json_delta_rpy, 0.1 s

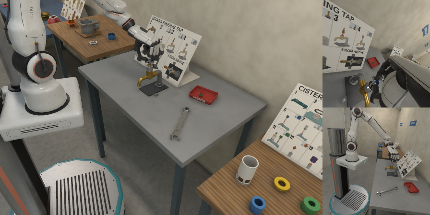R 542 142 1013, 4 -11 -99, 90 -44 9, 6, tips 22 47 155, 26 84 157, 9 64 89, -14 60 79, -31 59 72. Base. Camera 223 -875 1570, 28 73 -62, 94 -33 4

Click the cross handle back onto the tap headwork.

{"arm": {"position": {"x": 0.6, "y": 0.8, "z": 8.3}, "grip": 0.06, "thumb": {"thumb_x": 0.0, "thumb_y": -2.6, "thumb_z": 0.5}}}
